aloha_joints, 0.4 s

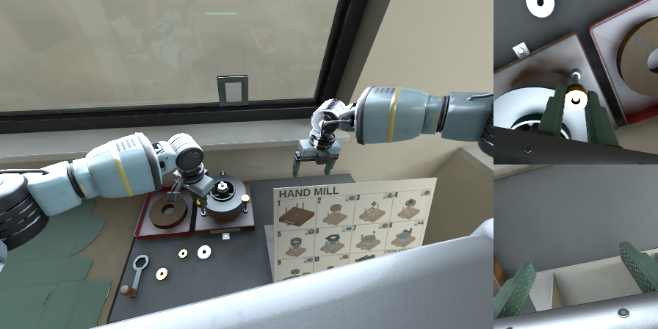R joints 110 48 -118 92 -84 70 -133, 490 -319 963, -1 -1 -100, -11 -99 1, 98. L joints 88 17 -95 82 80 -80 -159, 482 55 917, 0 0 -100, 71 71 0, 23. Torso joints 508. Base. Head -12 45. Camera 106 -17 1435, 69 -15 -71, -21 -98 0
[1.543, 0.293, -1.655, 1.424, 1.400, -1.403, -2.773, 0.21, 1.920, 0.837, -2.068, 1.598, -1.459, 1.220, -2.316, 0.89, 0.508, 0.000, 0.000, 0.000, -0.210, 0.785]

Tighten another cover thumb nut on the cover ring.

[1.542, 0.293, -1.654, 1.424, 1.399, -1.404, -2.775, 0.31, 1.920, 0.837, -2.068, 1.598, -1.459, 1.220, -2.316, 0.89, 0.508, 0.000, 0.000, 0.000, -0.208, 0.785]
